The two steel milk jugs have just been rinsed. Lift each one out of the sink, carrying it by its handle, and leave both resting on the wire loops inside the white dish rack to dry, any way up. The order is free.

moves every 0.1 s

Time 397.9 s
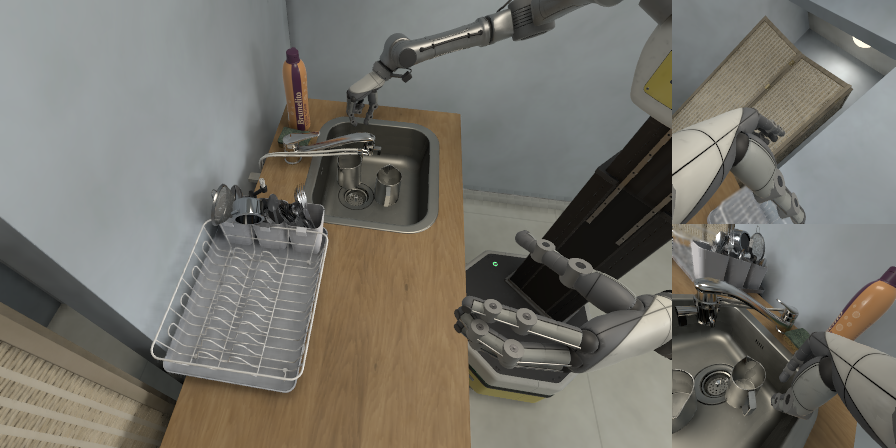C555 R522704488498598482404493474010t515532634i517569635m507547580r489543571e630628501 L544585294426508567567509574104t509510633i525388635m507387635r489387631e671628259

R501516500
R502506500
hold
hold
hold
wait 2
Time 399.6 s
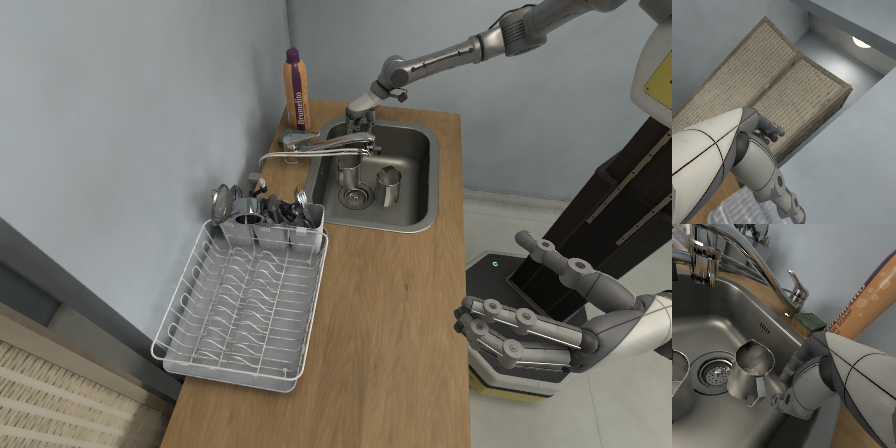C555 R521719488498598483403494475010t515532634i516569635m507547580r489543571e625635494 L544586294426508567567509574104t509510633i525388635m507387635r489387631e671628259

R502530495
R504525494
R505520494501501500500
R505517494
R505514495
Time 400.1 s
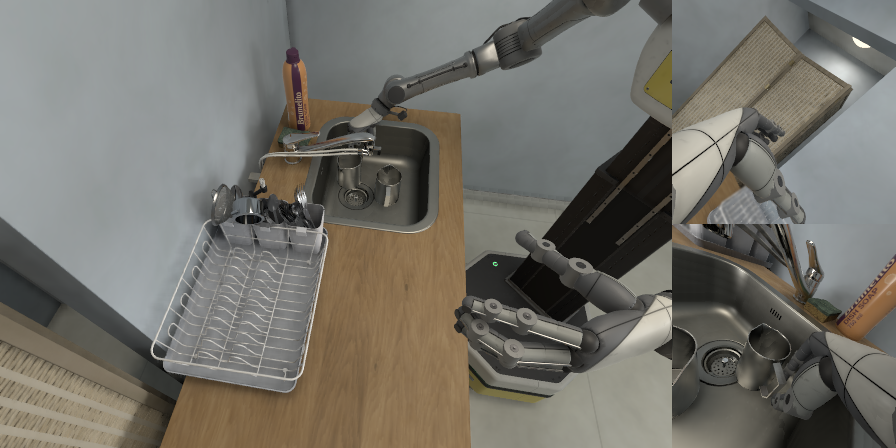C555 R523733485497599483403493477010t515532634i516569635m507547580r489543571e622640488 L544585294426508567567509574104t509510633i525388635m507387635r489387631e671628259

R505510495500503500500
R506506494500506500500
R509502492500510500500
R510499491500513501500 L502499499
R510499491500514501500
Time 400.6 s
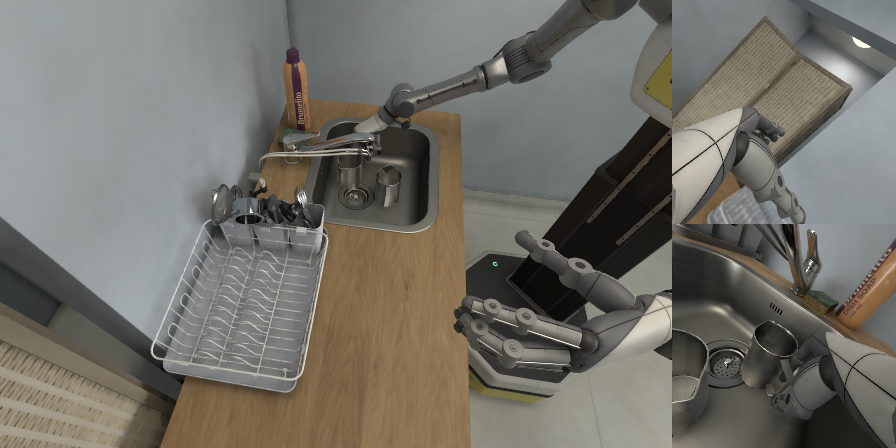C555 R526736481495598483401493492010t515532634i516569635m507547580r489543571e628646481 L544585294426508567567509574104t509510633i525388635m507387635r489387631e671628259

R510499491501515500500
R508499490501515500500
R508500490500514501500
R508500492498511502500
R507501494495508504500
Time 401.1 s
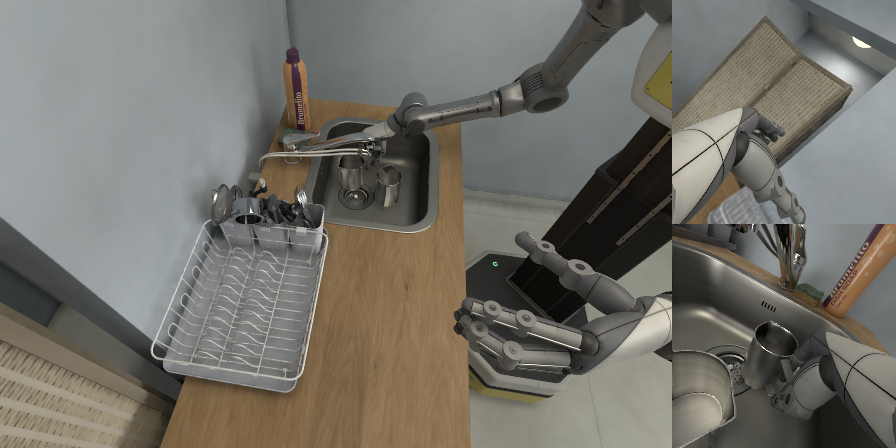C555 R530736476489598483402492516010t515532634i516569635m507547580r489543571e637655463 L544586294426508567567509574104t509510633i525388635m507387635r489387631e671628259

R504501498493502507500
R503502501491497508500
R502501503492495506500
R502501503494496504500
hold
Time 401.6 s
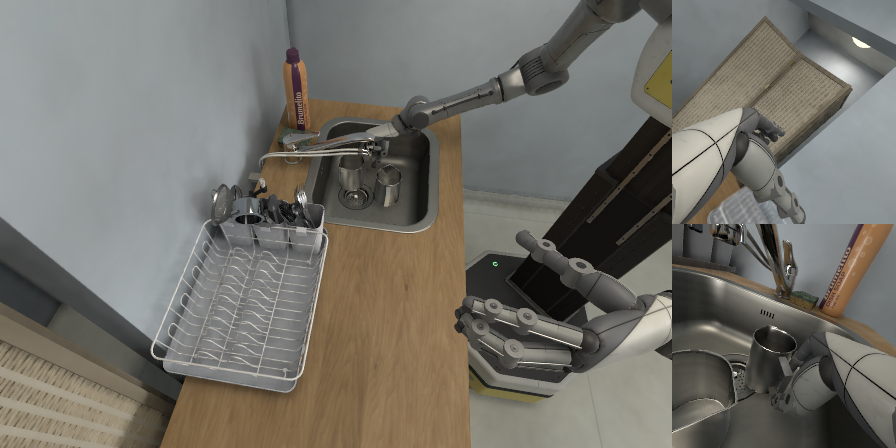C555 R530737476480594471402483513010t515532634i516569635m507547580r489543571e638649474 L544585294426508567567509574104t509510633i525388635m507387635r489387631e671628259

hold
hold
R501499500500500501500
hold
hold
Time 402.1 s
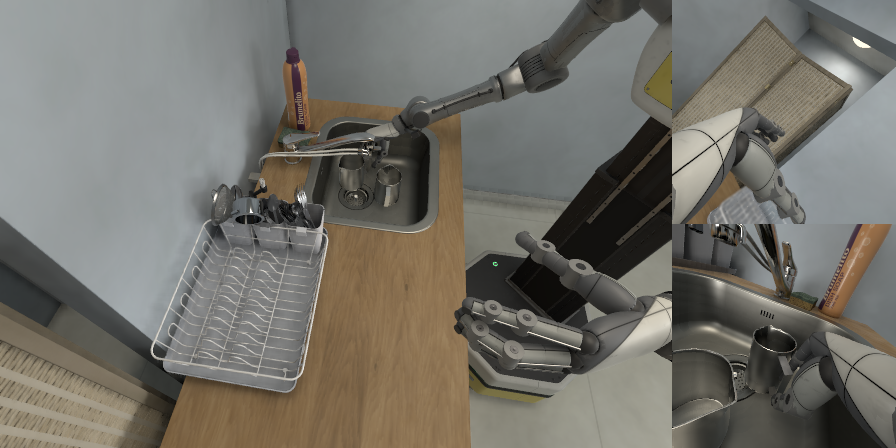C555 R530737476479593470402483513010t515532634i516569635m507547580r489543571e638649475 L544585294426508567567509573104t509510633i525388635m507387635r489387631e671628259

Rt500503500i500498500
Rt501506500i500495500
hold
Rt500501500i501494500
Ri501495500
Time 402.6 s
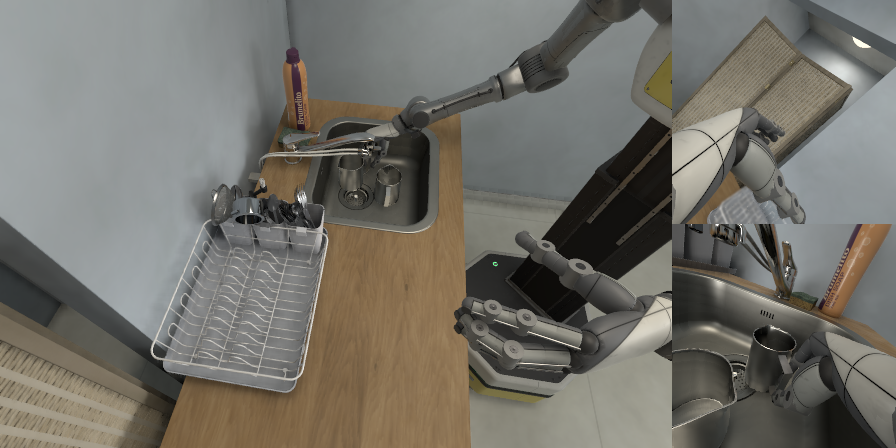C555 R530737476479593470402483513003t516536635i517564636m507547580r489543571e638649475 L544586294426508567567509573104t509510633i525388635m507387635r489387631e671628259

Ri501495500
Rt500499500i501495500
Ri500495500
Rt501509498i501493497m500500499
Rt502521493i503482492m500500497r500500497
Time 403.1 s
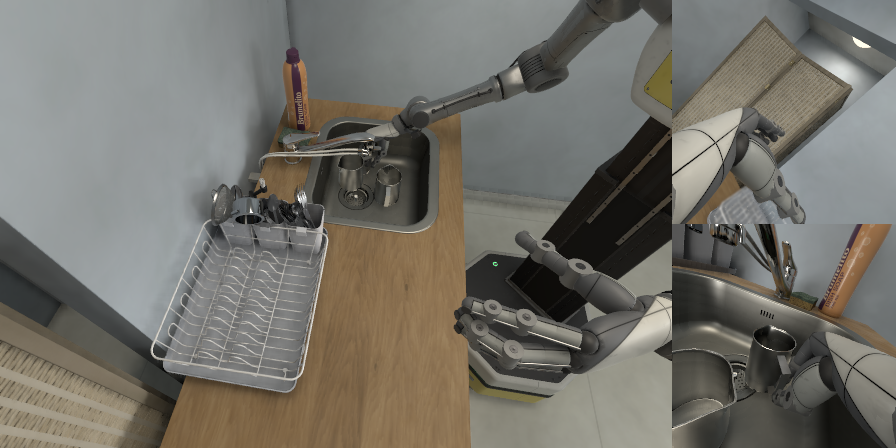C555 R530737476479593470402483513000t516538634i518554635m507547580r489543571e638649475 L544586294426508567567509574104t509510633i525388635m507387635r489387631e671628259

R502497500t503530488i505475487m500500496
R502491500t502522492i504481491r500500497
R503483500t502523491i504479489m500500497r500500497
R506475500t502523491m500500497r500500497
R508468501t502523491i504478489m500500497r500500497
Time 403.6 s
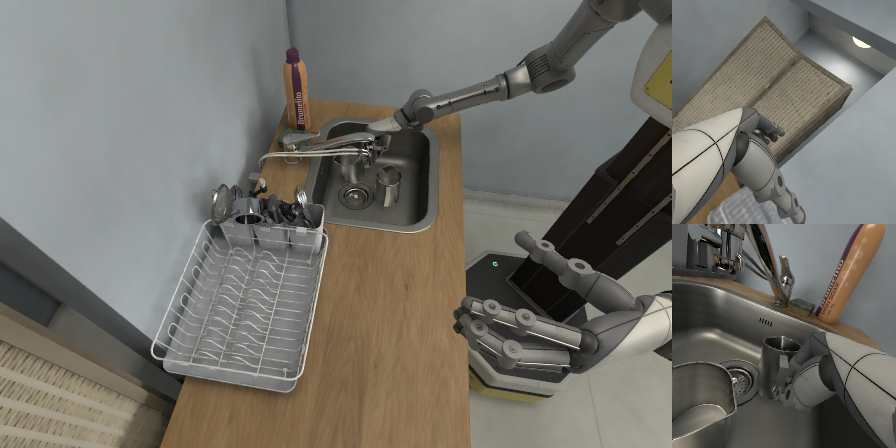C555 R532729476480593471402483513000t517541634i519554634m507547574r489544566e642649474 L544586294426508567567509573104t509510633i525388635m507387635r489387631e671628259

R511462502t502526489i505475487m500500497r500501497
R512456503t503529487i506472484m500500497r500501497
R512452503t503528487m500500497r500501497
R510450502t503528487m500500497r500501498
R507448502t502528487m500501497e516492507
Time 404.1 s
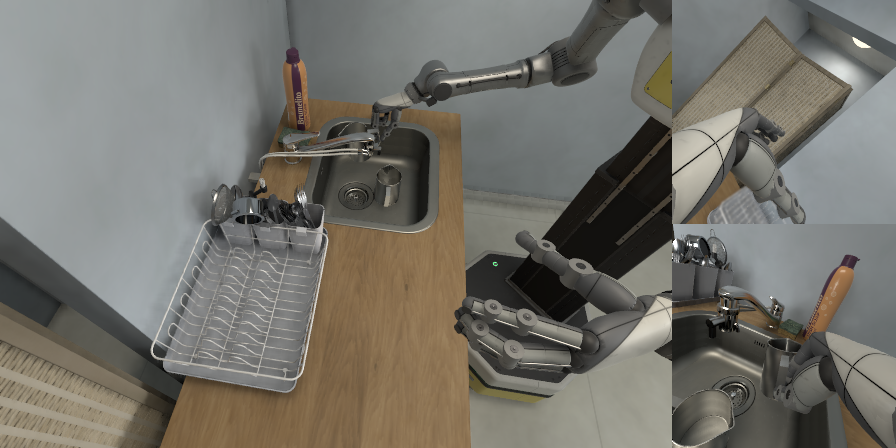C555 R537706477480594471402483513000t517542633i518555635m507547569r489545561e655645476 L544585294426508567567509574104t509510633i525388635m507387635r489387631e671628259

R504446501t502527487r500502499
R503447501t502527487m500501499
R503449501t502527487
R502458501t502527488i506471484
R502468501t502527488
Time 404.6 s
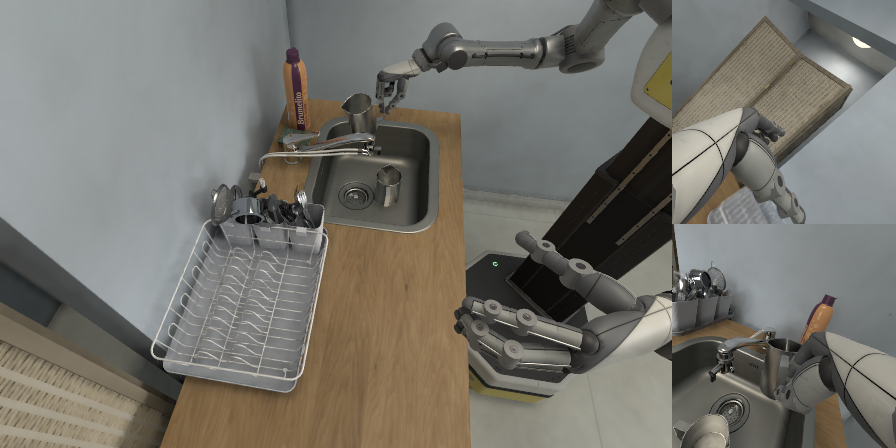C555 R538681478480593471402483513000t517542633i518554635m507548568r489547560e660639482 L544585294426508567567509573104t509510633i525388635m507387635r489387631e671628259

R501483500t502527488
Rt502527487
Rt502527487
Rt502527487
R501496499t502527487
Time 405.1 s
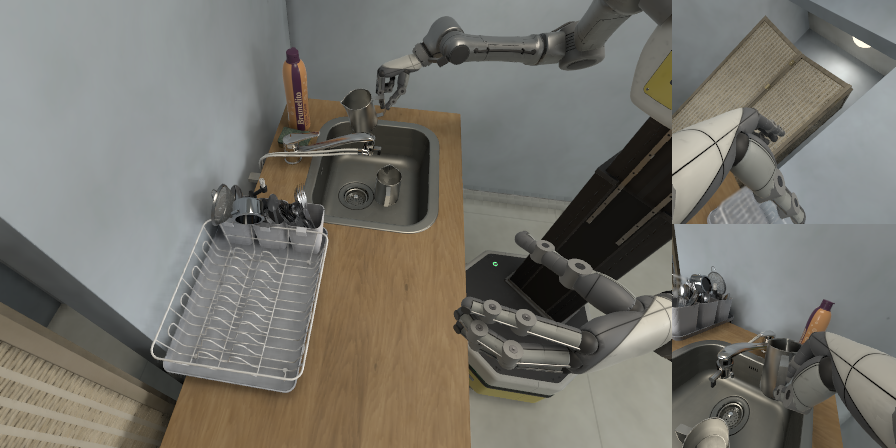C555 R538679478480593470402483513000t517542633i518554635m507548568r489547560e660638483 L544586294426508567567509574104t509510633i525388635m507387635r489387631e671628259

R495486494499502503500t502527488
R488475488498503506500t502527488
R482464481497505508500t502527488
R479459475497506508500t502527487i506471483
R480460468497506508500t502527487
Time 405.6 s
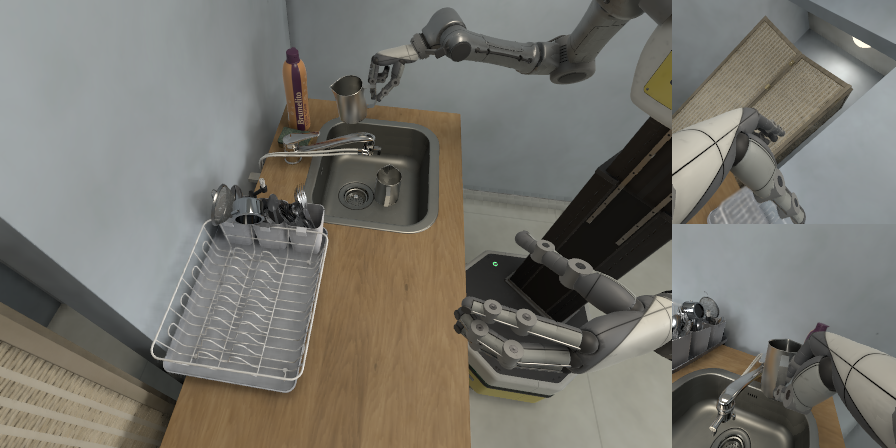C555 R529663469468590469406474522000t517541633i518554635m507548568r489547560e655644477 L544586294426508567567509574104t509510633i525388635m507387635r489387631e671628259

R482464461497505507500t502527488
R485471454497504506500t502527488e479518475
R488477449498503505500t502528488e481511484
R491482446498502505500t502528488e482509485
R493485445499501504500t502528488e480511481
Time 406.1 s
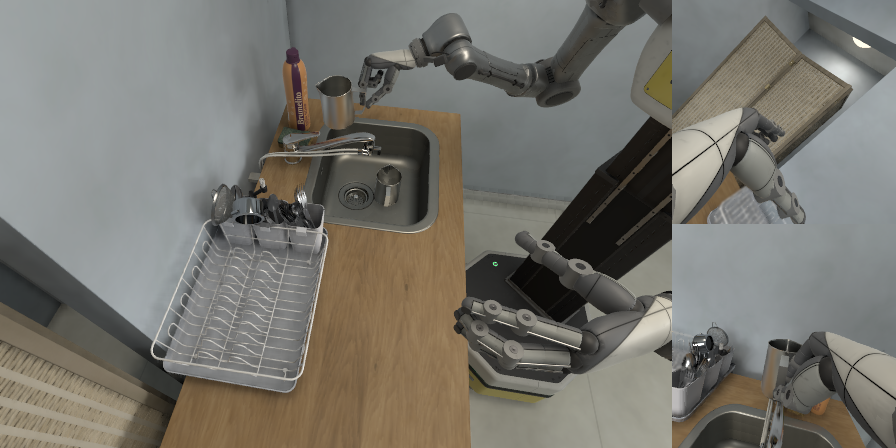C555 R521651447459585468410467528000t517541633i518554634m507548568r489547560e644653466 L544585294426508567567509574104t509510633i525388635m507387635r489387631e671628259

R494488444499501503500t502528487e478510484
R495491443499501502500t501528487e476507487
R496492443499501502500t501528487e476509480
R497492444499500502500t501528487e475509477
R497493444499500502500t501528487e471507480
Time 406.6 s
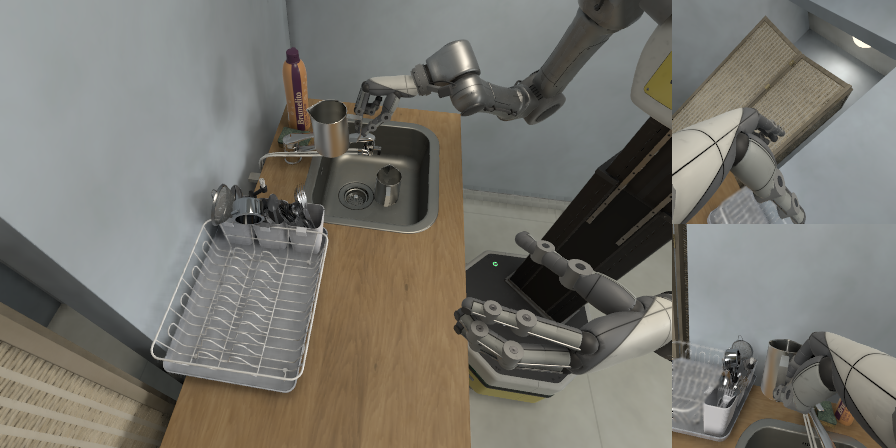C555 R516647414455584468412465531000t517541633i518554634m507548568r489547560e632658456 L544586294426508567567509574104t509510633i525388635m507387635r489387631e671628259

R496493444499500502500t501528487i506472484e470506477
R496493443499500502500t501528487e468505475
R496493443499500502500t501528487e468504472
R495494444499501502500t501528487i506471483e466502473
R494495445499501502500t501528487e466500471
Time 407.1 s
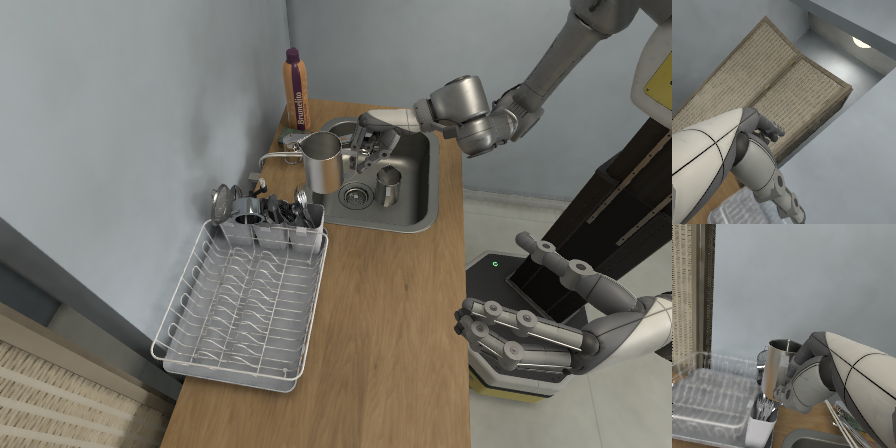C555 R513644386453582468413463533000t517541633i518554635m507548568r489547560e616660443 L544586293426508567567509574104t509510633i525388635m507387635r489387631e671628259

R492496444499500502500t501528487i506472484e464497472
R490497445499500502500t501528487e464495470
R487499446499501503500t501528487e467494467
R482502448499501503500t501528487i506471483e464490470
R474508454498502503500t501528487e466488474
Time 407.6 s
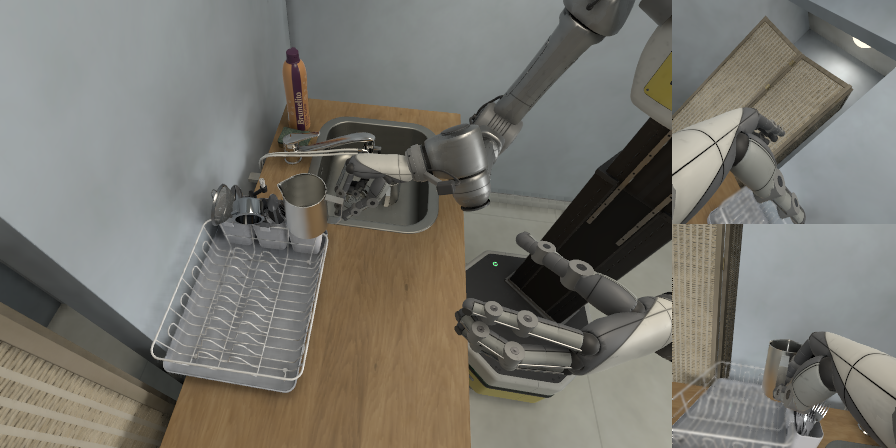C555 R504645355449580468416460535000t517541633i518554634m507548568r489547560e597657427 L544585293426508567567509574104t509510633i525388635m507387635r489387631e671628259

R466513462498502503500t501528487e471488474
R460519471498501503500t501528487i506472484e475489476
R456522477499501503500t501528487e475488479
R454525484t501528488e475486483
R454526489499500502500t501528488e479487481
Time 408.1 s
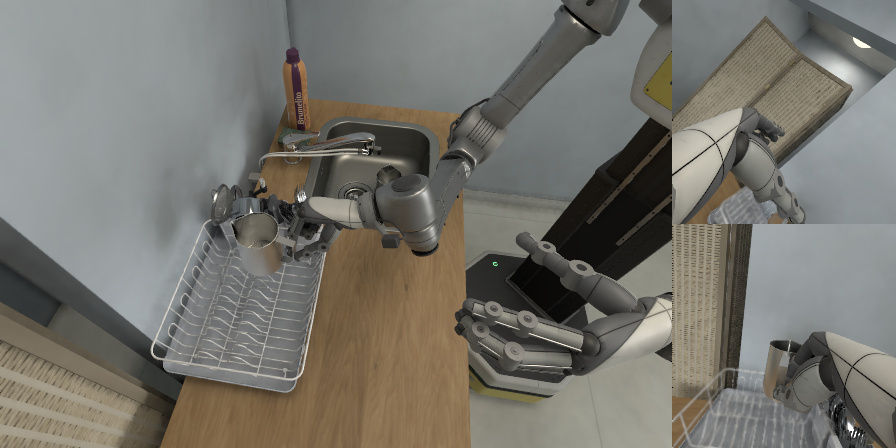C555 R480656341445577469418457538000t517541633i518554635m507548568r489547560e583651415 L544586293426508567567509574104t509510633i525388635m507387635r489387631e671628259

R459529494t501528487
R467532498t501528487i506471483
R478533502t501528487i506472484
R487533505t501528487
R493529505t500528487
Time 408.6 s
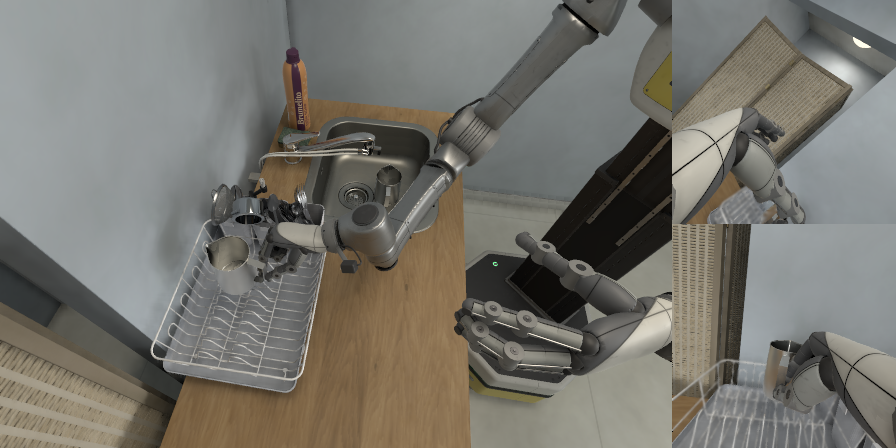C555 R467672339444577468419457539000t517541633i518554635m507548568r489547560e577647410 L544586293426508567567509574104t509510633i525388635m507387635r489387631e671628259

R496521505t500528487
R499511503t500527487
Rt500527487i506471483
Rt500527487
Rt500528487
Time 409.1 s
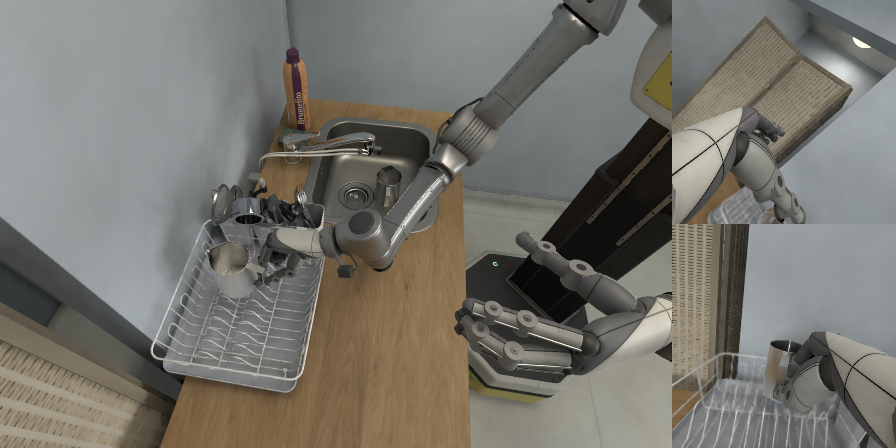C555 R466678340444577468418457539000t517541633i518554634m507548568r489547560e576646410 L544586293426508567567509574104t509510633i525388635m507387635r489387631e671628259

Rt500528487
Rt500528487
Rt500527487
R501498502t500527487
Rt500528487
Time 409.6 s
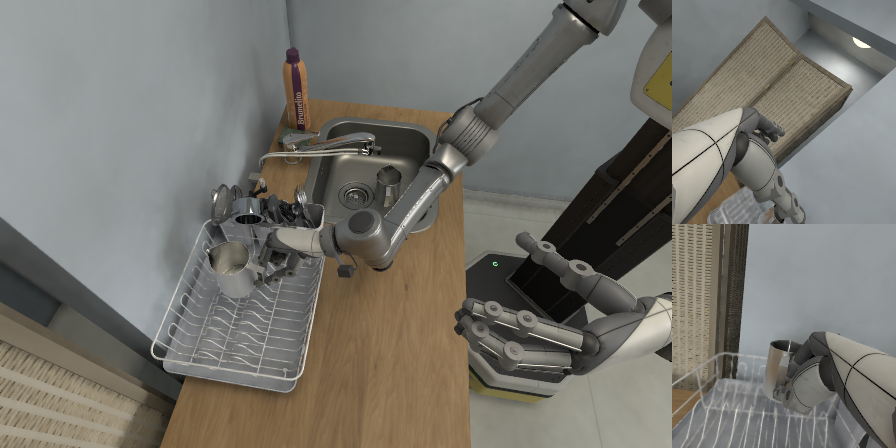C555 R466679341444577468418457539000t517541633i518554634m507548568r489547560e576646410 L544586293426508567567509574104t509510633i525388635m507387635r489387631e671628259

Rt500528488
Rt500528488
Rt500528487
R501500502500500500500t500528487
R501505504501500499500t500528487
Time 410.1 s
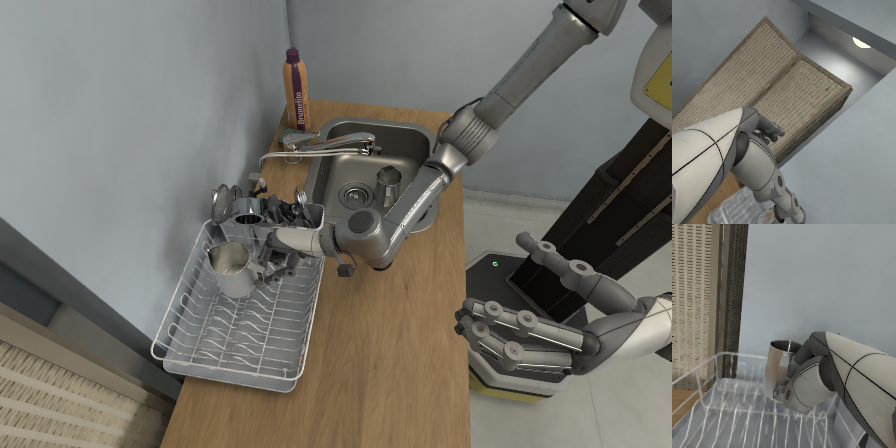C555 R466679341445577468418457538000t517541633i518554634m507548568r489547560e576646410 L544586293426508567567509574104t509510633i525388635m507387635r489387631e671628259

R500508505502501498500t500528487
R500508504501501498500t500528487
R501506502500500499500t500528487
R502506501t500528487
R501503501t500528487
